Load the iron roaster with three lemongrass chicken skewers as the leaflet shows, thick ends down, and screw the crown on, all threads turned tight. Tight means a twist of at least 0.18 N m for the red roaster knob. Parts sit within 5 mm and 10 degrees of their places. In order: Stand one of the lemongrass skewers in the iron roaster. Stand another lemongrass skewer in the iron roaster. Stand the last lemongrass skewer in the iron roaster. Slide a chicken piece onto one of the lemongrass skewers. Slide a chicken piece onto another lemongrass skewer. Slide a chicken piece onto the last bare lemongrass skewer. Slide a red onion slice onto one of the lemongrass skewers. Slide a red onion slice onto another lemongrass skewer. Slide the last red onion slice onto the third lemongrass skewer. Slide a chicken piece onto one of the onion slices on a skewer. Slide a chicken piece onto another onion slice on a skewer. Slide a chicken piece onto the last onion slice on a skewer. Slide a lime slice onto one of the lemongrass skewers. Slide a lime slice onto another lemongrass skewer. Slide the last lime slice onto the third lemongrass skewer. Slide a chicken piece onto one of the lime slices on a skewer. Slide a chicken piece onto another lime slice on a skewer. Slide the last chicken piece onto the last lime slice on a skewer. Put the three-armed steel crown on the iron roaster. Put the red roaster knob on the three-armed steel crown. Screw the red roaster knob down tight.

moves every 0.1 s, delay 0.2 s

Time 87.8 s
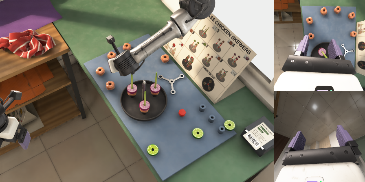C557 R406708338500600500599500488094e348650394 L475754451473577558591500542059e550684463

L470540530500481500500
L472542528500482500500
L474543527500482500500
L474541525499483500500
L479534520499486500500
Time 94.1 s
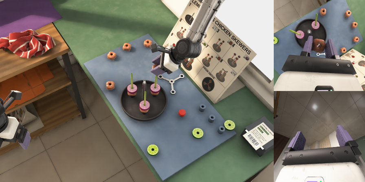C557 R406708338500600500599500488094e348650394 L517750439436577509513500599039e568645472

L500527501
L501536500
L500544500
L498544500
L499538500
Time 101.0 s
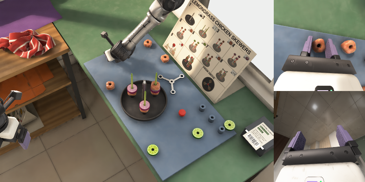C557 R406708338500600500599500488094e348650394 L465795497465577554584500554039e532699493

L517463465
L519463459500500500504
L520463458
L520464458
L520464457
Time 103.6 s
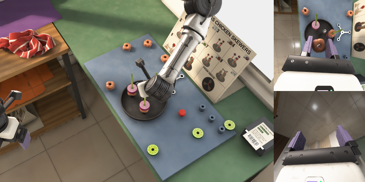C557 R406708338500600500599500488094e348650394 L506750417475576560592500539039e554676452

L501536500
L500544500
L499545500
L499538500
L501527500
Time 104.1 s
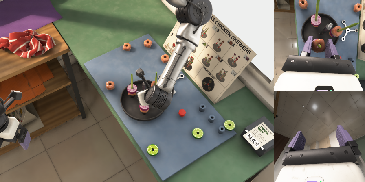C557 R406708338500600500599500488094e348650394 L506769418475576560592500539039e544689451

L501517500
L500508500
hold
L500500500
hold
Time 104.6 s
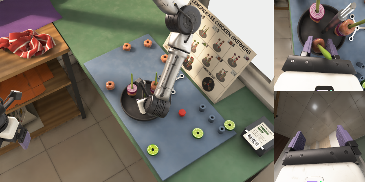C557 R406708338500600500599500488094e348650394 L506780417476577559592500539039e539693450

L500500500500500500517
hold
hold
hold
hold
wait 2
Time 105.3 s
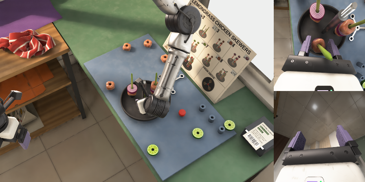C557 R406708338500600500599500488094e348650394 L506780417476577559592500539056e539693450

hold
L500483500
L501466500500502500500
L503452500500506500500
L502447501500510501500
L502449507501515501500
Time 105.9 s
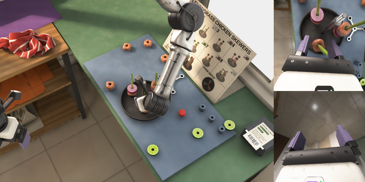C557 R406708338500600500599500488094e348650394 L507771417477577559593500537056e546687451

L503457515501518500500
L504472529501519500500
L505486543501519500500
L505495552501520500500
L505499555501520500500
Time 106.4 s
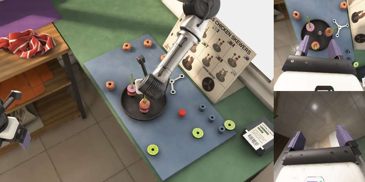C557 R406708338500600500599500488094e348650394 L508750426494577564600500509056e555674454

L505502555500520500500
L506505555500519500500
L506509554501519500500
L505513552501519500500
L504518550500520500500
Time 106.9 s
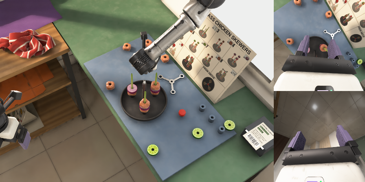C557 R406708338500600500599500488094e348650394 L510751454517577562597500474056e560669462

L505522549500520500500
L505525548500519500500
L504527547500519500500
L504528547500520500500
L504528547500520500500
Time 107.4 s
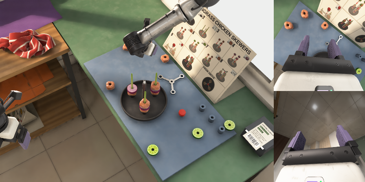C557 R406708338500600500599500488094e348650394 L512762480537577552582500443056e556676471

L504527547500519500500
L504527546500519500500
L504527546500519500500
L504526545500519500500
L503521536500516500500
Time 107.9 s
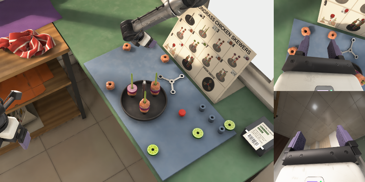C557 R406708338500600500599500488094e348650394 L514775502552577538560500420056e550684480

L502515526500511501500
L501508512500505501500
L500503504500502500500
L500500500
hold
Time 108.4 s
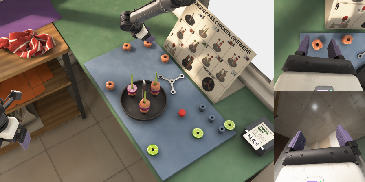C557 R406708338500600500599500488094e348650394 L515785518559577525539500408056e542691489

hold
L500500500
hold
hold
L500511500
L500522499
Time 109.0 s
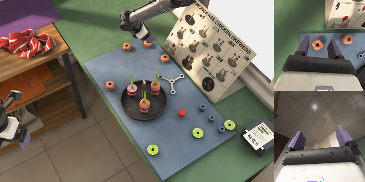C557 R406708338500600500599500488094e348650394 L515785518559577525539500408056e542691489

L499526499
L499522499
L500517499
L500512500
L500506500
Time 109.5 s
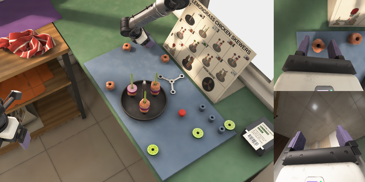C557 R406708338500600500599500488094e348650394 L515796518559577525539500408056e536696489

hold
hold
L500500500500500500478
Le500501496
hold
hold
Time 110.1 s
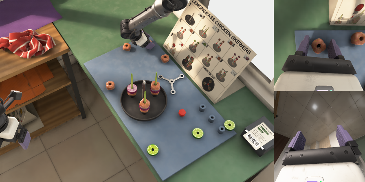C557 R406708338500600500599500488094e348650394 L515797518559577525539500408056e535697490

hold
hold
hold
L500500500500500500492
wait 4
L500500500500500500504
hold
hold
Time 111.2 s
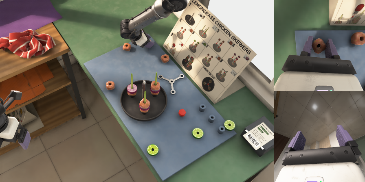C557 R406708338500600500599500488094e348650394 L515797518559577525539500408039e535698489

L499486495500505500500
L498473488500511500500
L496467476500516500500
L493469465500518500500
L490470457500518499500
L489471455500518499500
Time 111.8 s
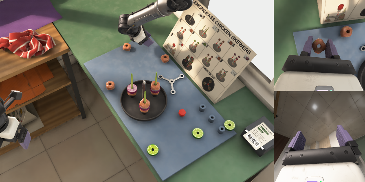C557 R406708338500600500599500488094e348650394 L513787511562577515523500403039e539694486

L489471455500519500500
L489471455499519500500
L489471455499519499500
L489471455500519499500e506494474
L488471454500519500500
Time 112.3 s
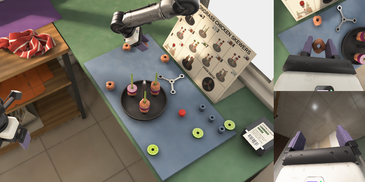C557 R406708338500600500599500488094e348650394 L508770486564577492487500401039e545690474

L489471454500519500500
L488471455500519500500
L488472455499519499500
L488476454499519500500
L488480453500518500500
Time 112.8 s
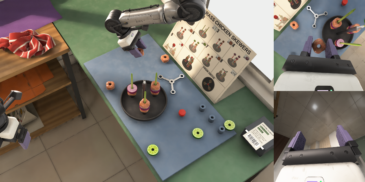C557 R406708338500600500599500488094e348650394 L502755462557577471455500411039e548686462

L487486452500518500500
L486492453499518500500
L488497461499515500500e498495479
L492499472500510500500
L496500485500505500500
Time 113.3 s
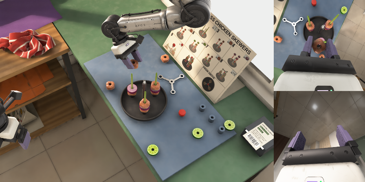C557 R406708338500600500599500488094e348650394 L496749439546577455430500428039e549682450

L499500495500502500500
hold
hold
hold
L499508501
L499517500
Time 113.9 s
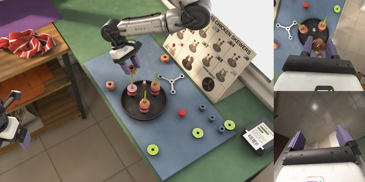C557 R406708338500600500599500488094e348650394 L495749435544577453427500432039e549681448

L499524500
L500527500
L500536500
L500543500
L499544501
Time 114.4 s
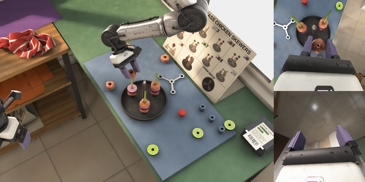C557 R406708338500600500599500488094e348650394 L495760435544576453427500432039e545686449

L500538501
L500527500
L500516500e493506497
L500507500
hold
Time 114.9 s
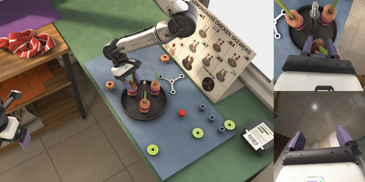C557 R406708338500600500599500488094e348650394 L495778435544576453427500432039e539693450

hold
hold
L500500500500500500517
hold
hold
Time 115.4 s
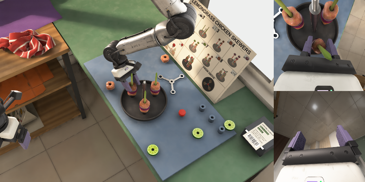C557 R406708338500600500599500488094e348650394 L495780435544577453427500432039e538694449

hold
hold
hold
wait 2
L500483500
L500465500
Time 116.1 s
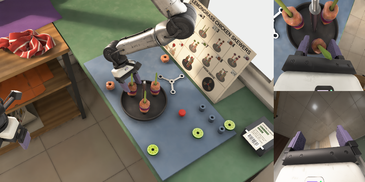C557 R406708338500600500599500488094e348650394 L495780435544577453427500432056e538694449

L501451499
L502446498
L510448493
L521456486
L534473476
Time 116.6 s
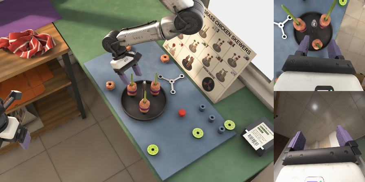C557 R406708338500600500599500488094e348650394 L495762435544577453427500432056e546686449

L543488469
L548497467
L548500467
L547508468
L545517469
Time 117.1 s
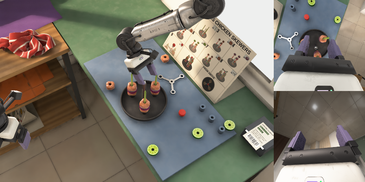C557 R406708338500600500599500488094e348650394 L513749423544577453427500432056e559666448

L542526471e501493495
L540531472
L538533472
L539533473
L538533474
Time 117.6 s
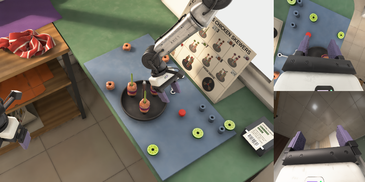C557 R406708338500600500599500488094e348650394 L538761406544576453427500432056e561660446

L539533474
L538533473
L537531474
L529525479
L521518485
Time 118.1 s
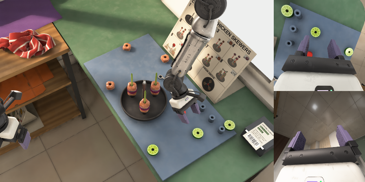C557 R406708338500600500599500488094e348650394 L557777394544577453427500432056e556667443

L510509493
L504503498
hold
hold
L499500500
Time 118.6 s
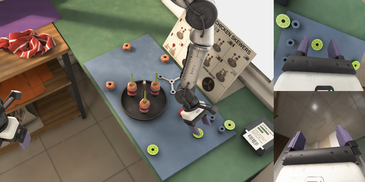C557 R406708338500600500599500488094e348650394 L566785388544577453427500432056e551674441

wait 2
L499511500
L499522500
L498527501
L500522501
L501516500
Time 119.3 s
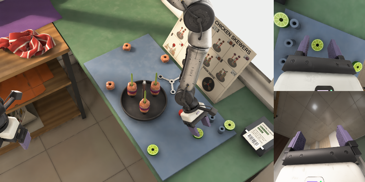C557 R406708338500600500599500488094e348650394 L566791388544577453427500432056e546681440

L500512500
L500507500
hold
hold
hold
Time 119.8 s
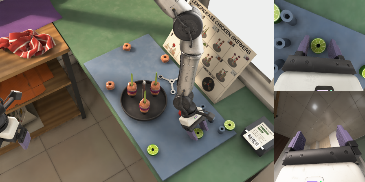C557 R406708338500600500599500488094e348650394 L566798388544577453427500432056e542686440

L500500500500501500484
hold
hold
hold
hold
